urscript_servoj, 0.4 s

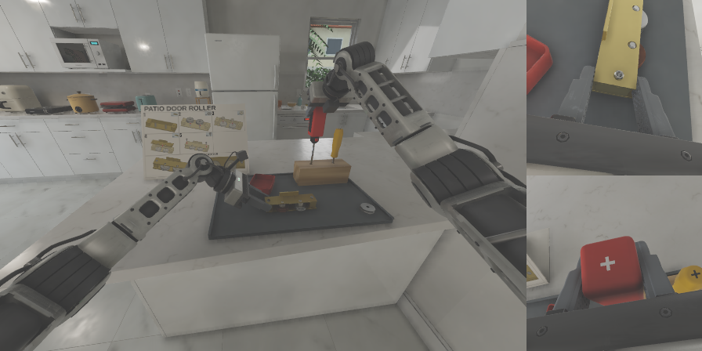R joints 89 25 -41 60 -140 80 20, 707 -268 260, 80 -3 -60, -4 -100 0, 42. L joints 65 10 -50 64 -87 71 -53, 547 -76 35, -1 -82 -58, -100 2 0, 40. Torso joints 363. Base. Camera 131 -12 349, 87 -12 -47, -14 -99 0
servoj([1.5487, 0.4422, -0.7241, 1.0559, -2.4516, 1.3991, 0.3483]) # right
rq_move(158) # right
servoj([1.1298, 0.1730, -0.8791, 1.1152, -1.5106, 1.2443, -0.9234]) # left
rq_move(163) # left
set_torso([0.363])
set_base([0.000, 0.000, 0.0000])

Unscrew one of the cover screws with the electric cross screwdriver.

servoj([1.5611, 0.4457, -0.7159, 1.2053, -2.4042, 1.5016, 0.3856]) # right
rq_move(181) # right
servoj([1.1291, 0.1737, -0.8791, 1.1169, -1.5111, 1.2435, -0.9224]) # left
rq_move(187) # left
set_base([0.000, 0.000, -0.0001])
